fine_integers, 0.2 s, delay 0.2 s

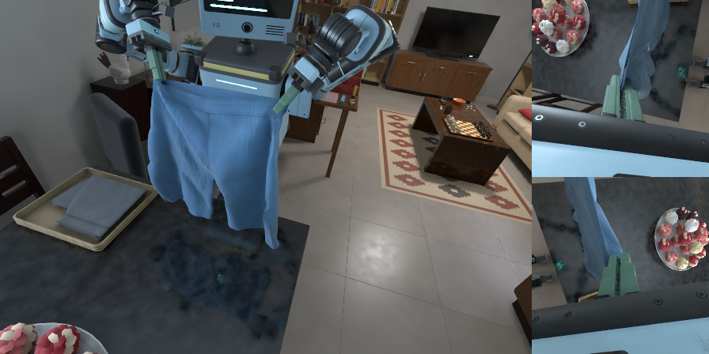R 495 -66 1357, 39 43 -81, 91 -4 41, 3. L 488 269 1339, 35 -48 -81, -92 0 -40, 4. Base. Camera 1115 421 1610, -77 -20 -60, -32 94 10
49514,-6616,135668,-20429,-21688,-9531,311,48829,26923,133929,19575,-21771,9564,385,0,0,0

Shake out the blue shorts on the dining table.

49311,-7135,135204,-19960,-22293,-9385,0,48752,27528,135343,20233,-22144,9532,601,2,8,0
